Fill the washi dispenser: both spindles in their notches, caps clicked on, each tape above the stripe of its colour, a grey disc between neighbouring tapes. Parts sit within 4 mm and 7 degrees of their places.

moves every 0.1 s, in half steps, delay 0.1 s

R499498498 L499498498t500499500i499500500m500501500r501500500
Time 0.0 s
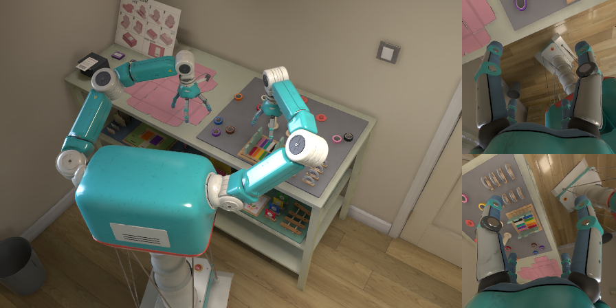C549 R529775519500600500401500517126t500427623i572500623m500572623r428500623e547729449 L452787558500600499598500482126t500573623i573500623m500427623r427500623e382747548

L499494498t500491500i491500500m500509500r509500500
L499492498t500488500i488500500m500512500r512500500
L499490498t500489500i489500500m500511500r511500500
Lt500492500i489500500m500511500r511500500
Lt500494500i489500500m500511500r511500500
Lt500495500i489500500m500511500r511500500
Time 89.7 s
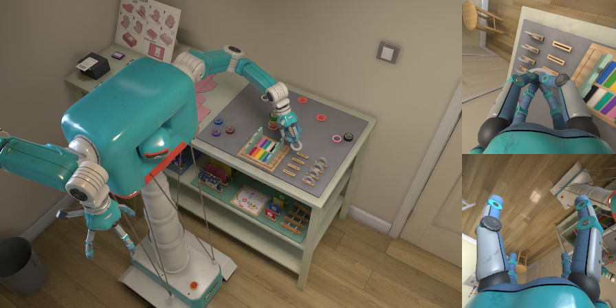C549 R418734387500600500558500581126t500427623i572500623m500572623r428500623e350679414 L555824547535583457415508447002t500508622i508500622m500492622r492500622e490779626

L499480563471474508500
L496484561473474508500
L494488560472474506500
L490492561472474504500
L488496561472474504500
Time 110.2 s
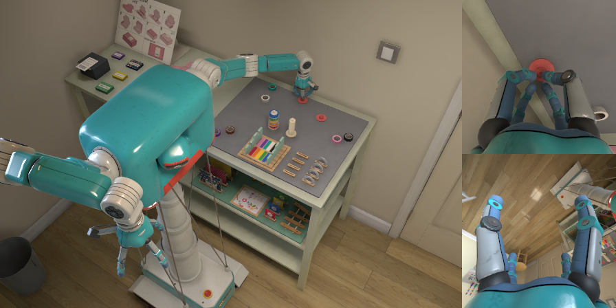C549 R438734375500600500555500583126t500427623i572500623m500572623r428500623e370678400 L577851645508599507481509402017t500515622i515500623m500484623r485500623e509779613

L500510500t500496500i496500500m500505500r505500500
Lt500495500i495500500m500505500r505500500
R498498501 L499500498t500495500i495500500m500505500r505500500
Lt500495500i495500500m500505500r505500500
R498498501 L500498500t500495500i495500500m500506500r505500500
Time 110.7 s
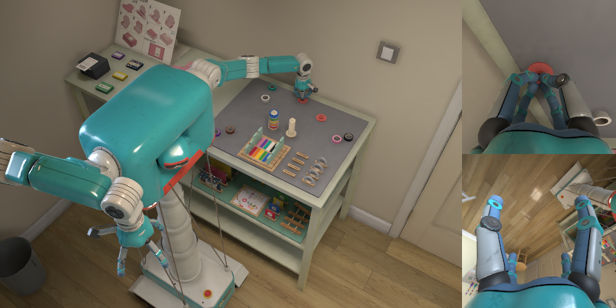C549 R438734375500600500555500583126t500427623i572500623m500572623r428500623e370678400 L577853645509599507481509402006t500509623i510500623m500490624r490500623e510780611

Lt500498499i496500498m500505498r504500498
Lt500494495i490500493m500511493r510500493
L500490500t500489492i484500489m500517488r516500489e496504499
L498476499
L489460491499504504500
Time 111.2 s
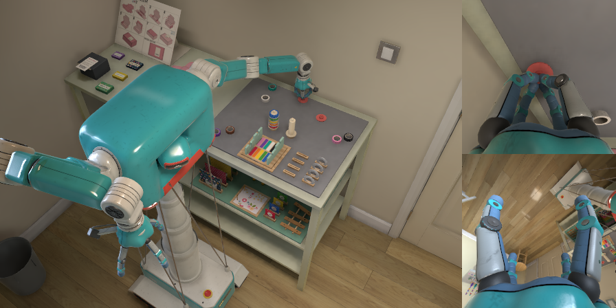C549 R438734375500600500555500583126t500427623i572500623m500572623r428500623e370678400 L577852645509599507481509402002t500507622i508500622m500492623r492500623e510780611

L480448479496508509500
L465446462493512512500
L450448448492516515500e449492533
L440450440492520515500e442494531
L433454440493522510500e438494530
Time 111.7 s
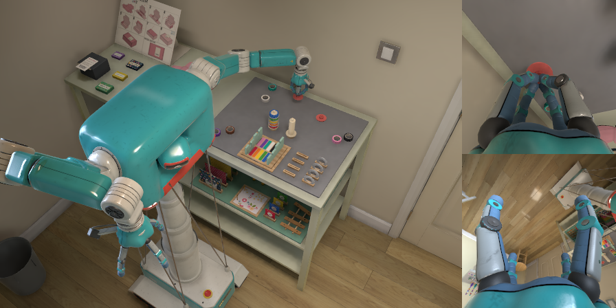C549 R438734375500600500555500583126t500427623i572500623m500572623r428500623e370678400 L570840637501600503472503404002t500507622i508500622m500492623r492500623e500778619

L431458438495522505500e433494527
L428460437497522503500e430496524
L428462437498520499500
L430464436497520497500
L433468438499518496500
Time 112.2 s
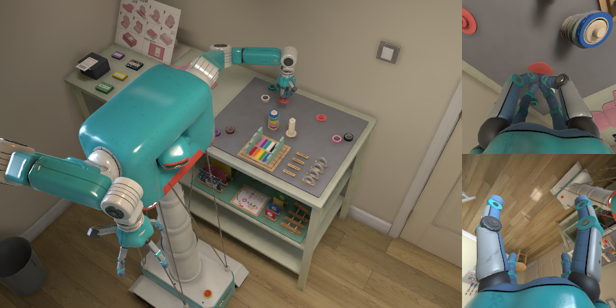C549 R438734375500600500555500583126t500427623i572500623m500572623r428500623e370678400 L551829620497600500454498411002t500507622i508500622m500492623r492500623e481776626

L435472439501516498500e446500507
L452478453501512498500
L471484471499506498500
L486492487
L495498495
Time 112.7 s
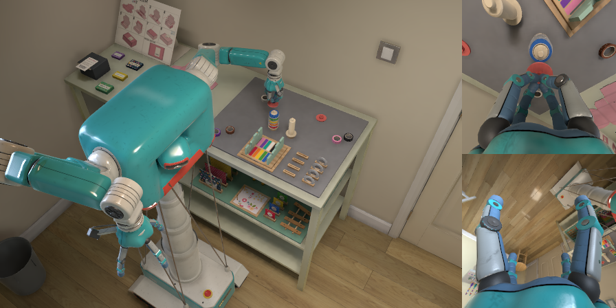C549 R438734375500600500555500583126t500427623i572500623m500572623r428500623e370679400 L537822606500600501443501418002t500507622i508500622m500492623r492500623e469775628

hold
hold
hold
L501498502500502500500
hold
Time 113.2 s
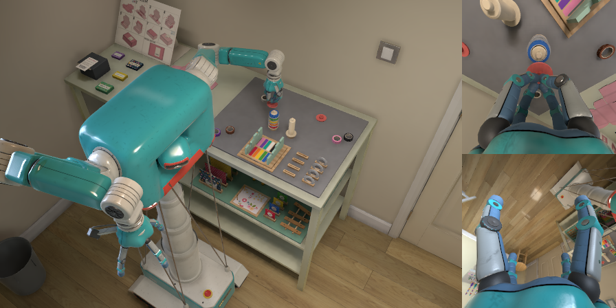C549 R438734375500600500555500583126t500427623i572500623m500572623r428500623e370679400 L537823606500600500443500418002t500507622i508500622m500492623r492500623e468775628

L500498500
hold
hold
L500498494
L503500487
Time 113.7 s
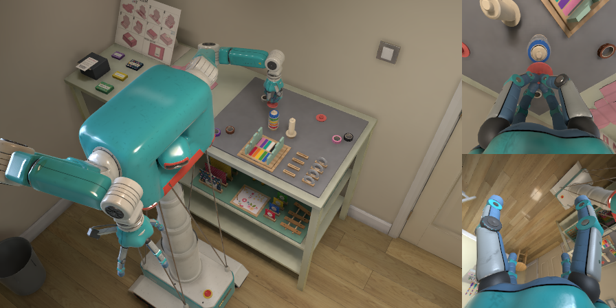C549 R438734375500600500555500583126t500427623i572500623m500572623r428500623e370679400 L537823606500600500443500418002t500507622i508500622m500492623r492500623e468775628

L506504476499500498500
L506506469
L505508472
L504510478
L503510487
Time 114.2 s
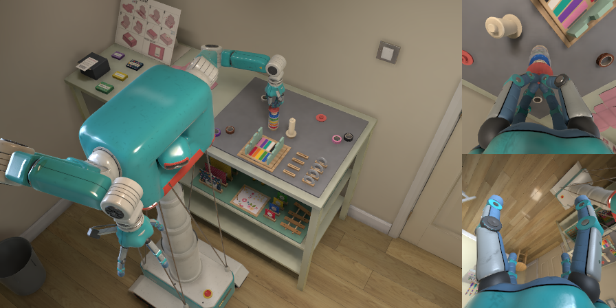C549 R438734375500600500555500583126t500427623i572500623m500572623r428500623e370679400 L538825599501600500442501418002t500507622i508500622m500492623r492500623e471777627

L501508496
L498506501
L498504501
hold
hold
